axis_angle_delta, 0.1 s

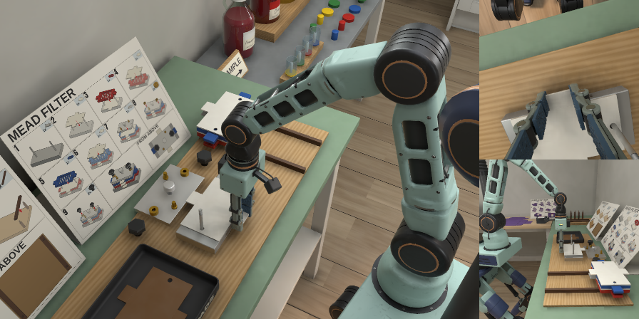R 402 68 849, 0 0 -100, -19 98 0, 34. Base. Camera -52 665 1824, 42 -54 -73, -79 -62 1

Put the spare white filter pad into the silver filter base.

rotation: -0.21 -0.61 -0.76 0.2; gripper: 4.9
